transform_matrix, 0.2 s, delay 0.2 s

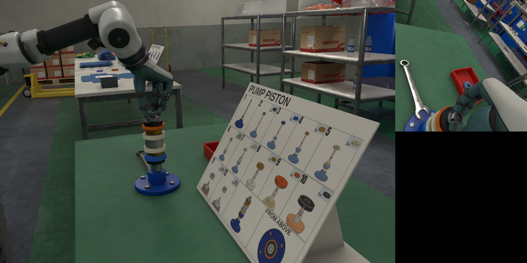R 579 -463 1005, -1 0 -100, 86 51 -1, 14, tips 18 31 124, 24 59 125, 7 61 125, -10 42 57, -22 42 51. Base. Camera 334 -1316 1209, 38 88 -29, 91 -40 -4
matrix: -0.509 0.861 -0.009 0.579 0.861 0.509 0.001 -0.463 0.006 -0.007 -1.000 1.005; gripper: 0.014; thumb: 0.018 0.031 0.124; index: 0.024 0.059 0.125; middle: 0.007 0.061 0.125; ring: -0.010 0.042 0.057; little: -0.022 0.042 0.051
base: 0.000 0.000 0.000

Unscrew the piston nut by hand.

matrix: 0.118 0.993 -0.009 0.579 0.993 -0.118 0.002 -0.464 0.001 -0.010 -1.000 1.005; gripper: 0.020; thumb: 0.017 0.029 0.124; index: 0.024 0.063 0.125; middle: 0.007 0.065 0.125; ring: -0.010 0.041 0.057; little: -0.021 0.041 0.052
base: 0.000 0.000 0.001
